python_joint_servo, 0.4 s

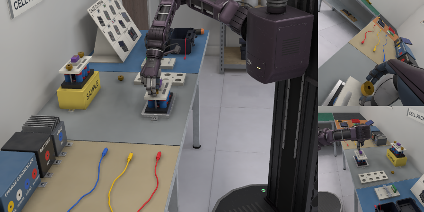R joints 127 62 -143 124 91 -29 4, 429 -173 882, 0 0 -100, 63 78 -1, 34, tips 13 16 104, 20 62 105, 5 63 105, -9 34 55, -18 33 50. Torso joints 579. Base. Camera 866 1188 1562, -28 -84 -46, -94 34 -5
arm.servo_j([2.221, 1.079, -2.495, 2.159, 1.591, -0.499, 0.075])
arm.gripper.move(0.034)
arm.move_thumb(0.013, 0.016, 0.104)
arm.move_index(0.020, 0.062, 0.105)
arm.move_middle(0.005, 0.063, 0.105)
arm.move_ring(-0.009, 0.034, 0.055)
arm.move_little(-0.018, 0.033, 0.050)
torso.move(0.579)
base.move(0.000, 0.000, 0.000)

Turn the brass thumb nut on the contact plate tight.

arm.servo_j([1.836, 1.052, -2.031, 1.837, 2.241, -0.969, -1.143])
